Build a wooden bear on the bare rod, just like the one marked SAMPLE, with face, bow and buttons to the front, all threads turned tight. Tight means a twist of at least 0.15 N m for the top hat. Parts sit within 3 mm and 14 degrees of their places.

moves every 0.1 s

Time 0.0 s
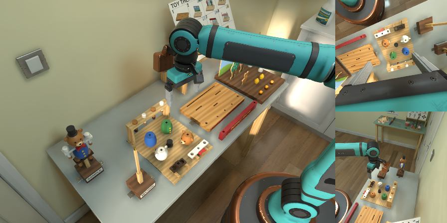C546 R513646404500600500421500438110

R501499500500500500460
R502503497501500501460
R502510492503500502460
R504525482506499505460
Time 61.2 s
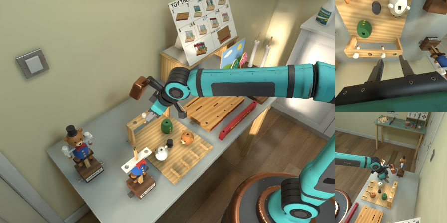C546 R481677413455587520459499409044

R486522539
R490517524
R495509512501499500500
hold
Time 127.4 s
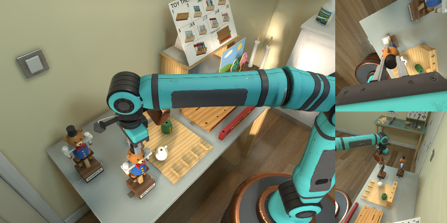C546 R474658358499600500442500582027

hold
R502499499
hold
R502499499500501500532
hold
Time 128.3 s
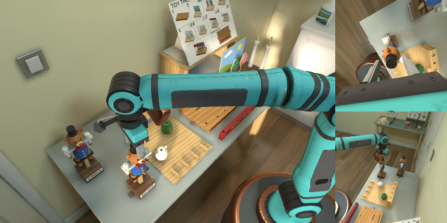C546 R474658358500600500443500582059

R502470500
R505456500
R512449500
R524447500
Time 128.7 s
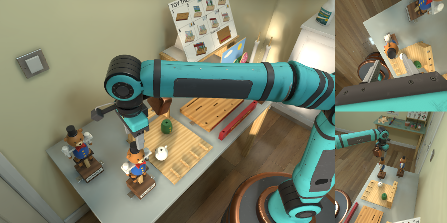C546 R475646358499600500443500582059

R535454500
R542462500
R541473500
R532482500
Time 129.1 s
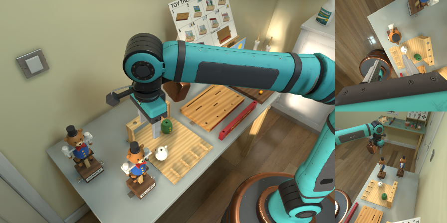C546 R488633358499600500443500582059

R521489500
hold
hold
hold
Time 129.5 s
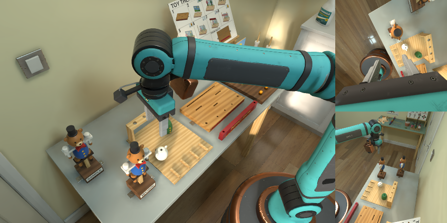C546 R491631358499600500443500582059

hold
hold
hold
hold
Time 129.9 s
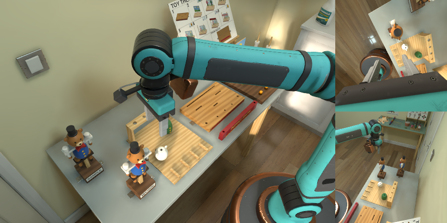C546 R491631358499600500443500582059

hold
hold
hold
hold
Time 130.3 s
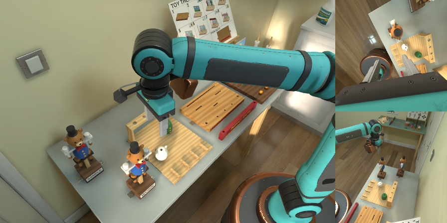C546 R491631358500600500443500582059

done
